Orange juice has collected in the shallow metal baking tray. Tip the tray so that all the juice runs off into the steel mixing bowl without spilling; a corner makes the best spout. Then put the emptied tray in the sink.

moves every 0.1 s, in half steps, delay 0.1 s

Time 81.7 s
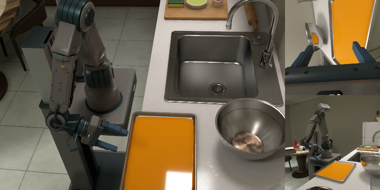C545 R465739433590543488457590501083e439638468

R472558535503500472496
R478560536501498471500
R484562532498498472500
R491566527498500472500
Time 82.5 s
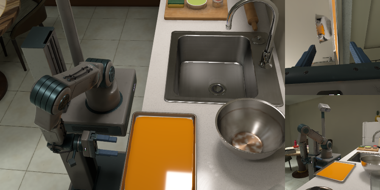C545 R458765446599505488495600500079e416680428

R501520507499500493500
R500508504
R499502502
hold
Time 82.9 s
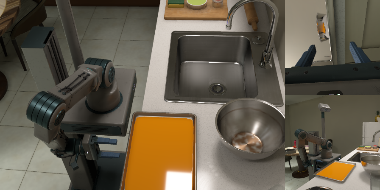C545 R458768447599500488500600500079e414686426

hold
R507500499500498500494
R514500498500498500480
R524500496
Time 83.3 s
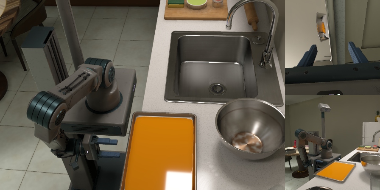C545 R460768447599500489500600500059e415685426

R533500496500500500486
R540500495
R540500495500500500494
R536500495
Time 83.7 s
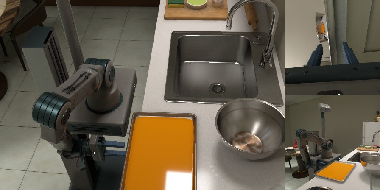C545 R468768446599500490500600500039e420685425

R530500497e525500494
R526500497e522500495
R521500497500500500497e517500497
R514500498
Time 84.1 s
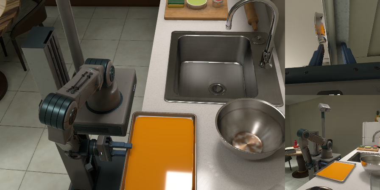C545 R474768445599500490500600500036e424685424

R507500499
hold
hold
R502500501500500500464
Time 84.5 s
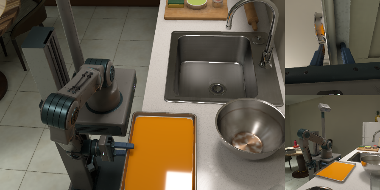C545 R474768445599500490500600500036e425685424

hold
hold
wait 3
R502496501
R503490499
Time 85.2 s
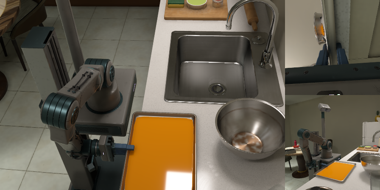C545 R474768445599501489499600500018e425685424

R503482499499498497500
R505474498500496496500
R508464497499492493500
R511454496498492490500
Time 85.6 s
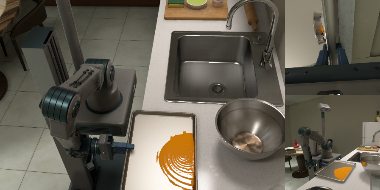C545 R475764445600504493496600501018e428677427

R513448497499492488500
R510444498498490490500
R512440499498488490500
R514440498498488490500
